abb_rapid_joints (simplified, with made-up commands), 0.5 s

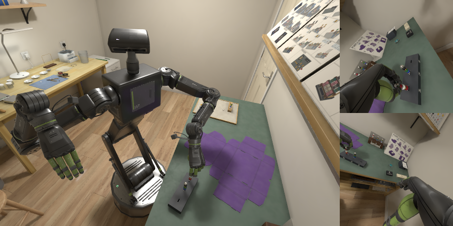R joints -26 68 82 129 93 -110 18, 257 -441 341, 0 0 -100, 100 0 0, 96, tips 15 -12 123, 21 106 124, 4 106 125, -13 107 122, -28 104 102. L joints 77 27 -94 102 45 -53 45, 497 -19 95, 10 -1 -99, -73 68 -8, 3, tips 14 -39 123, 25 -57 125, 6 -56 125, -10 -43 56, -22 -42 51. Torso joints 450. Base. Camera 724 -485 835, -53 60 -60, 72 69 6
T_ROB_R: MoveAbsJ [-25.6,67.8,82.2,129.0,93.4,-110.2,18.2], v10, fine, tool0;
T_ROB_R: g_MoveTo 96.0;
T_ROB_R: Set_thumb [14.9,-12.1,123.1];
T_ROB_R: Set_index [21.1,105.7,124.2];
T_ROB_R: Set_middle [3.9,106.3,125.3];
T_ROB_R: Set_ring [-12.5,106.7,121.6];
T_ROB_R: Set_little [-28.2,104.4,102.2];
T_ROB_L: MoveAbsJ [76.9,26.8,-93.6,102.5,45.0,-52.7,45.3], v10, fine, tool0;
T_ROB_L: g_MoveTo 2.6;
T_ROB_L: Set_thumb [14.4,-39.0,123.4];
T_ROB_L: Set_index [24.7,-57.0,125.1];
T_ROB_L: Set_middle [6.3,-56.1,124.8];
T_ROB_L: Set_ring [-9.7,-42.6,55.8];
T_ROB_L: Set_little [-22.1,-41.7,50.9];
Set_torso [450.3];
Set_base [0.0,0.0,0.0];

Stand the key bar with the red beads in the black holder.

T_ROB_R: MoveAbsJ [-25.6,67.8,82.2,129.0,93.4,-110.2,18.1], v10, fine, tool0;
T_ROB_L: MoveAbsJ [77.0,24.8,-93.8,100.6,45.9,-53.6,44.7], v20, fine, tool0;
T_ROB_L: g_MoveTo 0.0;
T_ROB_L: Set_thumb [15.7,-51.6,118.6];
T_ROB_L: Set_index [22.6,-49.3,122.3];
T_ROB_L: Set_middle [6.1,-50.6,122.2];
T_ROB_L: Set_ring [-9.8,-42.3,55.8];
T_ROB_L: Set_little [-21.4,-40.9,51.6];
Set_base [0.0,0.1,0.0];
